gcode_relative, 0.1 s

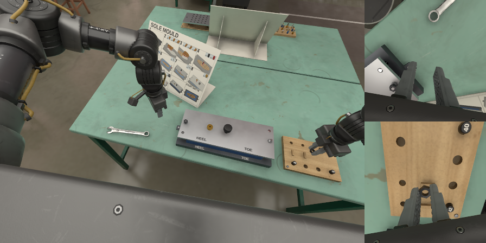R 454 -492 870, 0 -1 -100, -98 -19 0, 16. L 493 171 950, 0 0 -100, 81 59 0, 28. Base. Head 9 59. Camera 118 11 1515, 52 8 -85, 15 -99 0

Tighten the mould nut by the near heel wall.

T1 G91 G1 X0.8 Y5.7 Z1.9 A0.3 B-0.2 C7.6 S0.1
T2 G91 G1 X3.7 Y-21.9 Z-4.9 A0.0 B-0.1 C2.4 S28.2
